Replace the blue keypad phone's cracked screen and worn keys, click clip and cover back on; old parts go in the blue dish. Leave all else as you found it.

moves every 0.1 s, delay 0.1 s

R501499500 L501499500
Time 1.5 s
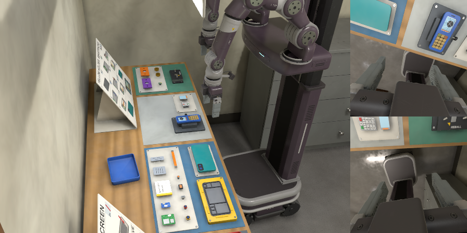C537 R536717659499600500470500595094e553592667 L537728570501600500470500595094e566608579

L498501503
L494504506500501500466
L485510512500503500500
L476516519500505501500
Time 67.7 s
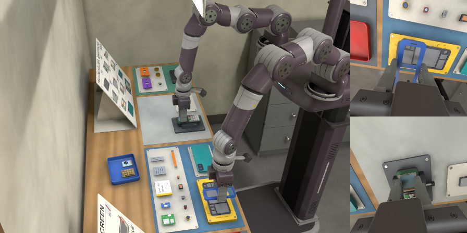C537 R506752585499600500483500599026e527629592 L538741465500600500484500599046e569625486

R501512501
R501512501
hold
hold
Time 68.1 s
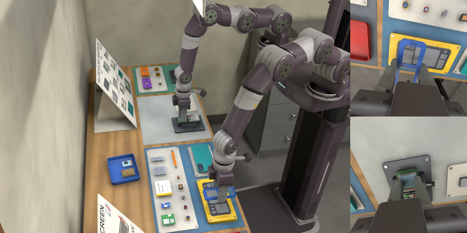C537 R506752585499600500483500599026e527630592 L538741465500600500484500599046e569625486

R501506500 L498500507
R501499501 L496500516
R502486506 L494500531
R503473513 L493500543
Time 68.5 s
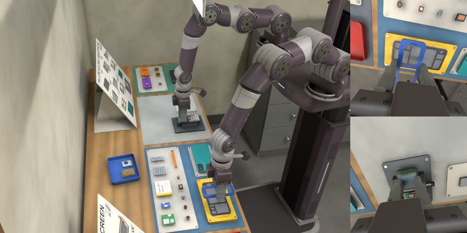C537 R506752585500600500483500599026e527629592 L536742469501600500484500599046e568625488

R507473529 L493500553
R510482543500500500540 L492501557501500501500
R510489550500500500540 L490502559
R510492551500500500540 L490502560
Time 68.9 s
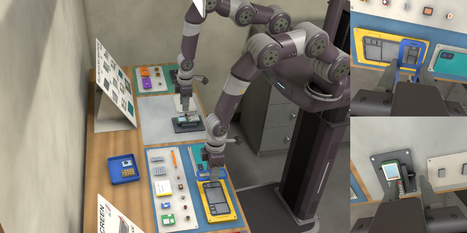C537 R508743598499600500483500599059e528619600 L533742490500600500484500599046e564623500

R510492551500500500527 L489502559
R510492551 L490502558
R511492551 L490503558
R511492551 L490502559
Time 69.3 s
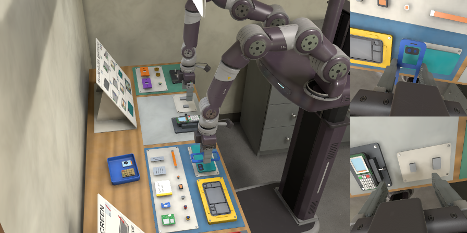C537 R512740619499600499483500598094e528615617 L528743515500600500484500599046e560623516

R509492547 L490502559502500501500
R508493540 L490502558
R506495528 L490503558
R505497517 L490503558
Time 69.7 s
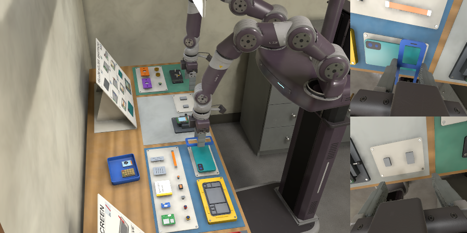C537 R515737638499600499483500599094e531612633 L524745539500600500484500599046e558625533

R503498508 L490502558
R502499503500500500500 L490502557
R501499500 L490502558
L490502558
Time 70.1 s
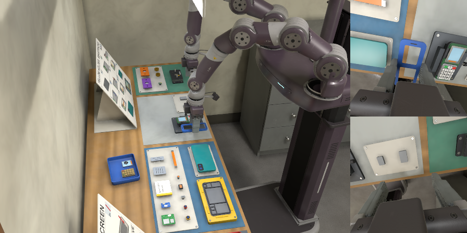C537 R516737641499600500483500599094e532611637 L519746563500600500484500599046e558631548

L491503554502499501500
L492504547
L494507533
L497509517
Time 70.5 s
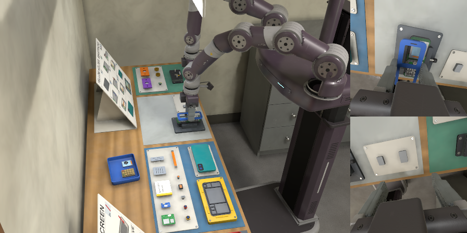C537 R516737641499600500483500599094e532611637 L515748584499600501483499599046e560640560

L499507506
hold
hold
hold
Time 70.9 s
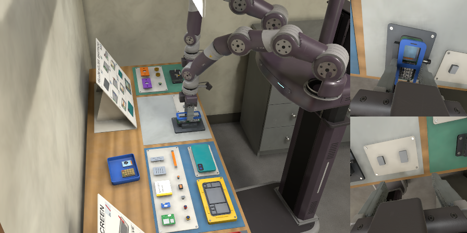C537 R516737641499600500483500599094e532611637 L515750587499600502483498599046e560645562

hold
L501499499
L501499498
L502499497
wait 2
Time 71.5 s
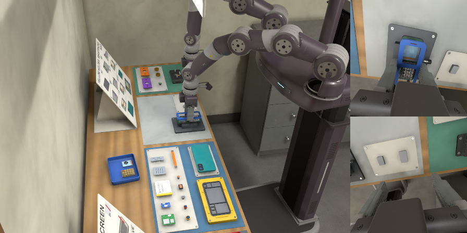C537 R516737641499600500483500599094e532611637 L515750586499600502483498599046e560644562

hold
L501502499
L501505499
L501506499
L501506499
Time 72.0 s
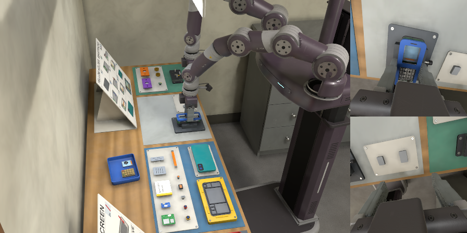C537 R516737641499600500483500599094e532611637 L515752586499600502483498599046e560646562

L501505499
L501503499
L500501500
hold
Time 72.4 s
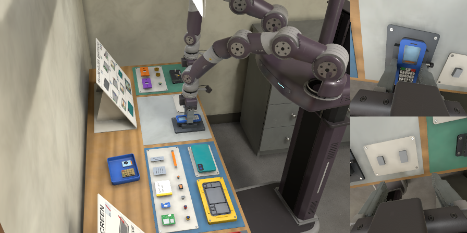C537 R516737641499600500483500599094e532611637 L514754586499600502483498599046e560648562

L500499500
L500499500499500500500
L500500500498500499500
L501500500498500499500
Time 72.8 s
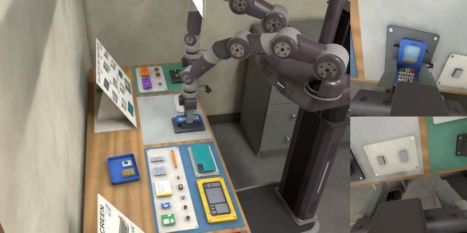C537 R516737641499600500483500599094e532611637 L514754586500600501483499599046e560649562

L501500499
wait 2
L502502499
L502504499
L502506499
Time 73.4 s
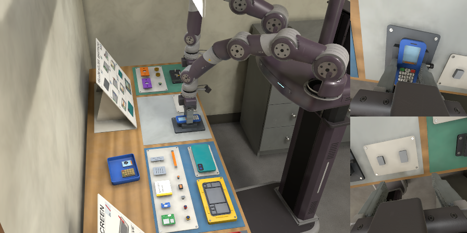C537 R516737641499600500483500599094e532611637 L514754586500600500483501599046e560650562

L502509499
L502510499
L502511499
hold
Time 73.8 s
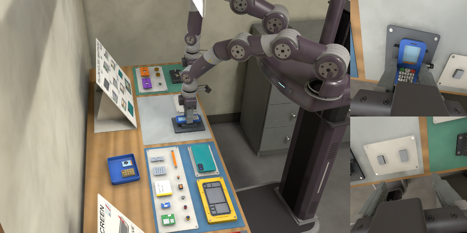C537 R516736641499600500483500599094e532612637 L514754586500600500483501599046e560651563

hold
L502507499
L502504499
L502501499
L502499499
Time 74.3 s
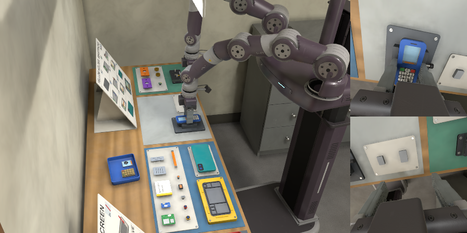C537 R516737641499600500483500599094e532612637 L514754586500600499483501599046e560651563

hold
hold
L501499499500500500510
L501499499500500500506
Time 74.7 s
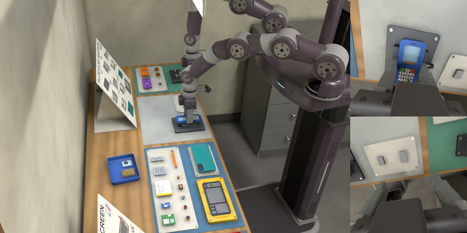C537 R516737641499600500483500599094e532611637 L514754586500600499483501599046e560650563

hold
hold
L502498500
L501494499
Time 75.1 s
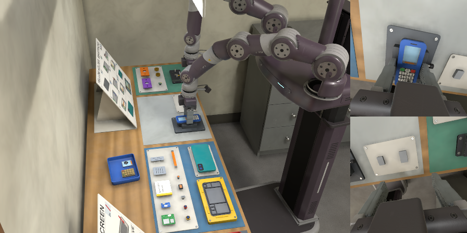C537 R516737641499600500483500599094e532611637 L514754586501600499483501599052e560650563

L501491499
L501492499
hold
hold
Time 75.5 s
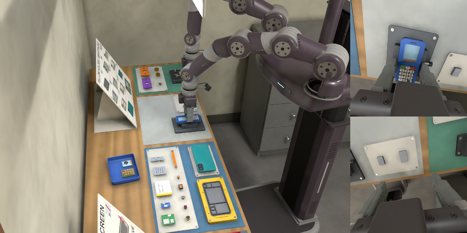C537 R516737641499600500483500599094e532611637 L514752586500600499483501599052e560647562

L501500499501500500483
hold
hold
L502499500
